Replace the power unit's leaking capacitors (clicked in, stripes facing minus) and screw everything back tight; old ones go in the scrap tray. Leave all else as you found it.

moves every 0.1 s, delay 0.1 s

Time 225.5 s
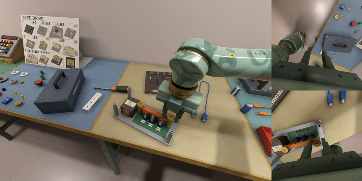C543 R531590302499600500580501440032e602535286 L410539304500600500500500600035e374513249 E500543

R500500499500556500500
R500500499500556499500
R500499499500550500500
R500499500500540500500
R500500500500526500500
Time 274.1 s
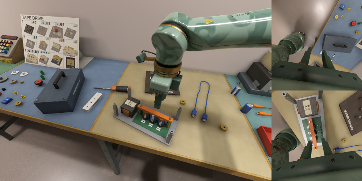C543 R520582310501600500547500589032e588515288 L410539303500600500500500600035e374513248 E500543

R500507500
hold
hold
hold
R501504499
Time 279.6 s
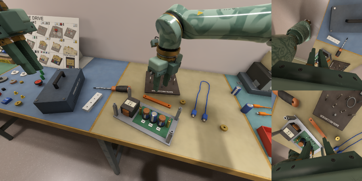C543 R525580329500600500586500552039e586517289 L438547309525596485518511598011e381518265 E500543

R500500484499542500500 L556514510495508482500
R500500484499542500500 L556514510496508482500
R500499483500542500500 L556513510496508481500
R500500483500542500500 L556513510496507481500
R500500484499542500500 L555513510497507481500
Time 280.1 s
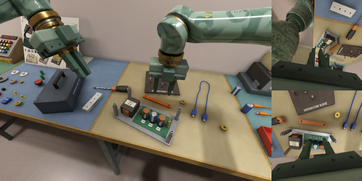C543 R525580321500600500598500479039e590517288 L467554314550582471536511593011e392529280 E500543

R500500484499542500500 L555514509498506481500
R500500483500542500500 L553515508498505482500e528526518
R500500483500542500500 L547520504498504486500
R500499483499542500500 L540524499499503489500
R500500483499542500500 L533528495500501493500
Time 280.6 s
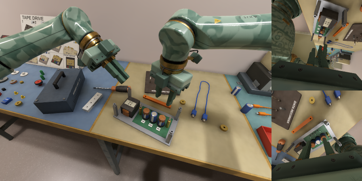C543 R525580313500600501563501422039e593519287 L492561319567563461547504588011e407542291 E500543

R500501484500540500500 L527531492500500496500
R500510486500535500500 L523533489
R500518489499527500500 L520533488
R500519494499516500500 L517532490
R500514497 L515529491
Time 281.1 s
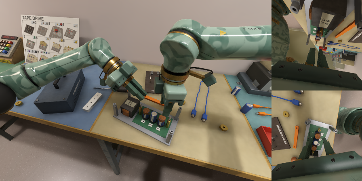C543 R525584305500600500495500400039e595524288 L508579315571557459549500587011e413554293 E500543

R500507499 L509522494
L503514498
L500507500
hold
hold
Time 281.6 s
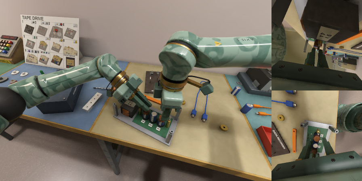C543 R525588305500600500489500401039e596527288 L513589312571557460549500587011e415560292 E500543

hold
R500506499500500500496 L500501499
R500513499 L500503499
R500521500 L500504499
R499525500 L500504500
R499521499 L500504500
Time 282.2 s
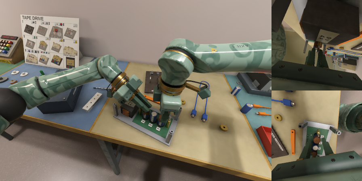C543 R525593305500600499489499401035e595529289 L513590312571557460549500587011e415561292 E500543

R500514499 L500504499
R500506499501500500500e500500500
hold
hold
R500500500500500500464
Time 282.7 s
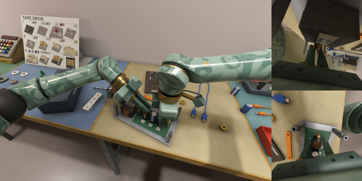C543 R525600305500600500489500401035e595533290 L513591312572557460549500587011e415561292 E500543

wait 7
R500500501
hold
hold
R500498501 L500504500
R500496501 L500505500
R500494501 L500507500
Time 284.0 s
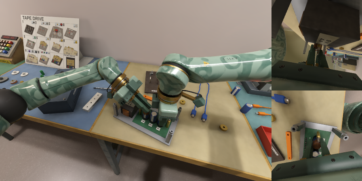C543 R525600305500600500489500401023e595533290 L513591312572557460549500587011e415562292 E500543

R500492501 L500508499
R500490501
R500495501
R500497500
hold
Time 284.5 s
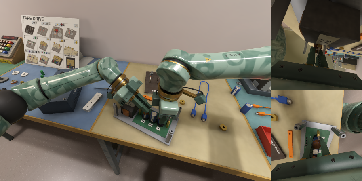C543 R525597305500600500489500401023e595531290 L513591313572556459549500587011e415562292 E500543

hold
R500500501
R500499501
R500495500
R500488500
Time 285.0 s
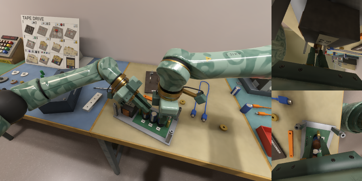C543 R525597305500600500489500401023e595531290 L513591313572556459549500587011e415562292 E500543

R500477500
R502467500
R509460498
R519460496499501500500 L500508500
R534473493499502500500
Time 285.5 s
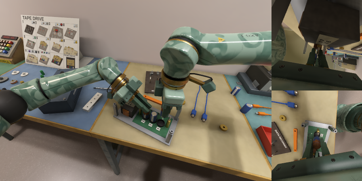C543 R526584305500600500489500401023e597524287 L513591313572556459549500587011e416562292 E500543

R546488490500502500500
R553497489500503500500
R553500489
R553501489499503499500
R553501489499503499500
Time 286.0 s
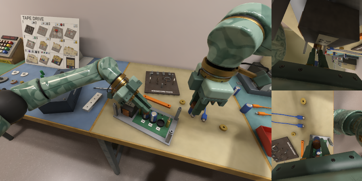C543 R549576300499600500485500401023e616522272 L513591313572556459549500587011e415562292 E500543

R553501489500503500500
R553501489500503500500
R553501489500503499500
R553501489500503499500
R553501490
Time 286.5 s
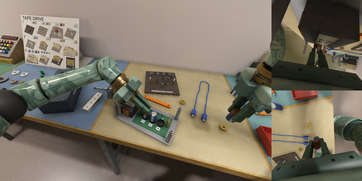C543 R576576294499600500480500402023e633530249 L513591313572556459549500587011e415562292 E500543

R553501490499502499500
R553501489499503499500
R553501489500503499500
R554501490500503499500
R554501490500503499500e500519474
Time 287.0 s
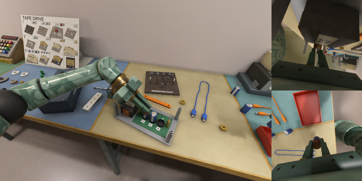C543 R604577288499600500476500403023e639541227 L513591313572556459549500587011e415562292 E500543

R553503490500503499500e499519477
R551508490500503499500e499515480
R543522492e499509480
R532536494499502498500e498509481
R517544498e498511486
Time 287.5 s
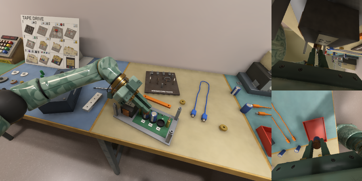C543 R629580283498600500471500404023e639549215 L513591313572556459549500587011e415562292 E500543

R506544501e498511490
R501536501e498510494
R500525500
R500515500
R500510501500500500513
